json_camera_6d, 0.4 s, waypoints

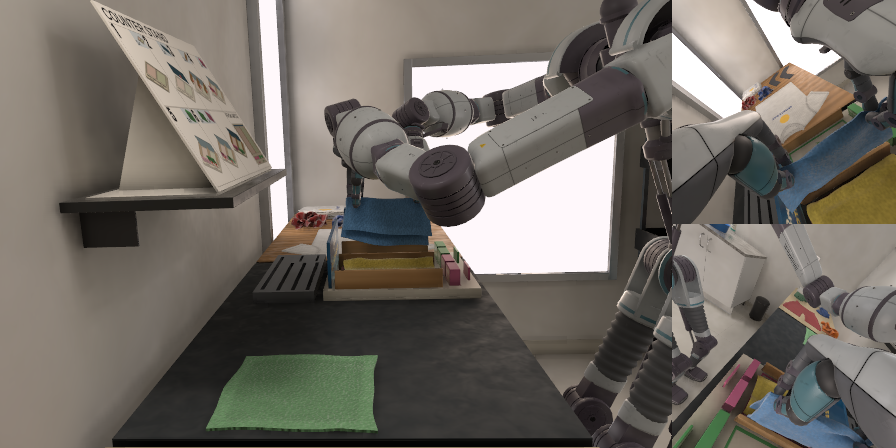R 236 -75 1459, 3 99 17, -7 17 -98, 0, tips 22 41 153, 30 61 154, 6 60 153. L 56 -67 1477, 3 98 18, -7 18 -98, 1, tips 22 -43 154, 30 -65 155, 6 -63 154. Base. Camera 434, -4 -98 -18
{"right": {"position": [0.236, -0.075, 1.459], "rotation": [0.997, -0.022, -0.076, -0.071, 0.168, -0.983], "gripper": 0.000, "thumb": [0.022, 0.041, 0.153], "index": [0.030, 0.061, 0.154], "middle": [0.006, 0.060, 0.153]}, "left": {"position": [0.056, -0.067, 1.477], "rotation": [0.997, -0.012, -0.074, -0.071, 0.184, -0.980], "gripper": 0.001, "thumb": [0.022, -0.043, 0.154], "index": [0.030, -0.065, 0.155], "middle": [0.006, -0.063, 0.154]}, "base": [0.000, 0.000, 0.000]}

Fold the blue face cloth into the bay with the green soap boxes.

{"right": {"position": [0.239, -0.075, 1.504], "rotation": [0.997, -0.024, -0.076, -0.071, 0.172, -0.983], "gripper": 0.000, "thumb": [0.023, 0.058, 0.148], "index": [0.029, 0.050, 0.149], "middle": [0.006, 0.058, 0.151]}, "left": {"position": [0.059, -0.068, 1.524], "rotation": [0.997, -0.008, -0.072, -0.069, 0.187, -0.980], "gripper": 0.000, "thumb": [0.023, -0.064, 0.147], "index": [0.029, -0.053, 0.150], "middle": [0.007, -0.058, 0.152]}, "base": [0.000, 0.000, 0.000]}
